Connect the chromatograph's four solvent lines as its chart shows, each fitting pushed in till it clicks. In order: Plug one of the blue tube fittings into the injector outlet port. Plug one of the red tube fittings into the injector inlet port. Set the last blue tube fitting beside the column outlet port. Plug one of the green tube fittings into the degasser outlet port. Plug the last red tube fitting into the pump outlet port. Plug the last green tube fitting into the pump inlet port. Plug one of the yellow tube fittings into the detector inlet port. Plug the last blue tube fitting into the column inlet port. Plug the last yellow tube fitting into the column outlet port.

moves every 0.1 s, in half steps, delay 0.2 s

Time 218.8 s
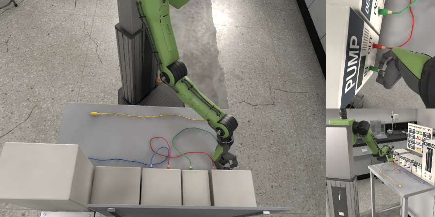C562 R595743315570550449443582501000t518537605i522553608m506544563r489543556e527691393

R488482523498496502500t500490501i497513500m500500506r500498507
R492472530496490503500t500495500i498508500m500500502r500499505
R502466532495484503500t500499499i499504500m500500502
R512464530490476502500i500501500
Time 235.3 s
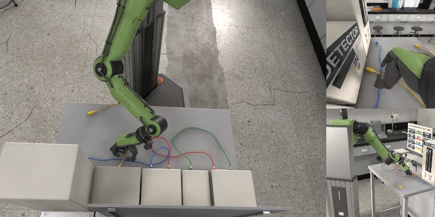C562 R483747322488586449405505531015t517526606i518568607m506543574r490540566e467689392

R484516473498494498500
R478514470496484499500
R479512476498480498500
R486510482498480498500
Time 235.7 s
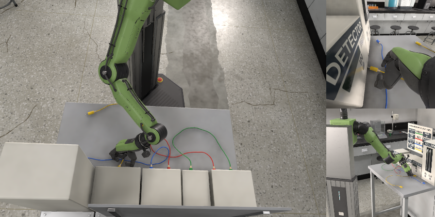C562 R482750317488586450406506533015t517526606i518568607m506543574r490540566e471690390

R492510489500482498500
R497508495500486500500
R498508498500490500500
hold
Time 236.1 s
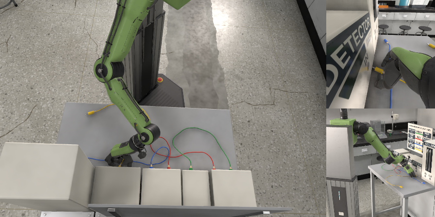C562 R479752313495585448402507520015t517526606i518568607m506543574r490540566e467688390

hold
hold
R502500500t500503500i500496500
Rt500504500
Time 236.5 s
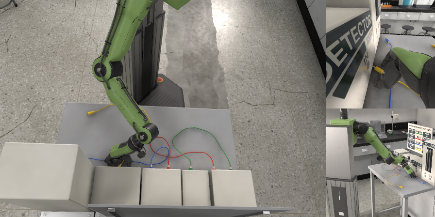C562 R479753313497586448402507517015t517526606i518568607m506543574r490540566e466688391

Rt500504500i500495500
Rt500503500i500495500
Ri500495500
Rt500502500i500495500
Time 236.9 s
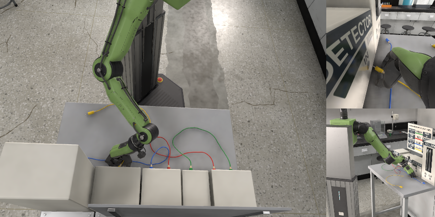C562 R479753313497586448402507517009t517530606i518564608m506543574r490540566e466688391

Rt500502500i500495500
Rt500503500i500495500
Ri500499500
Rt501508496i502491495m500500498r500500499
